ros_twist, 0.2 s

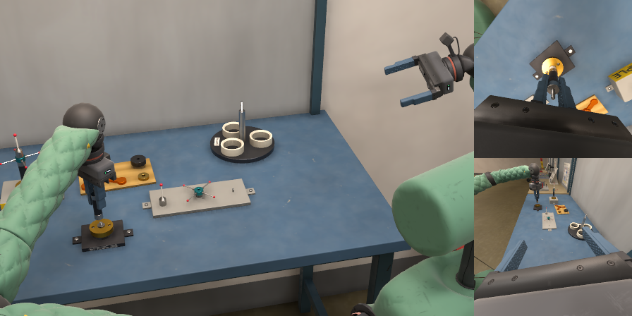R 710 -253 1142, 22 93 -28, 95 -15 26, 110. L 724 503 968, 1 0 -100, 85 53 0, 19. Camera -530 569 1863, 80 -26 -54, -32 -95 -1

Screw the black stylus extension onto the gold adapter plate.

right_twist: {linear: {x: 0.002, y: -0.001, z: -0.002}, angular: {x: 0.00, y: 0.00, z: 0.00}}
right_gripper: {position: 0.110}
left_twist: {linear: {x: -0.002, y: 0.003, z: -0.025}, angular: {x: 0.00, y: 0.00, z: 0.00}}
left_gripper: {position: 0.000}
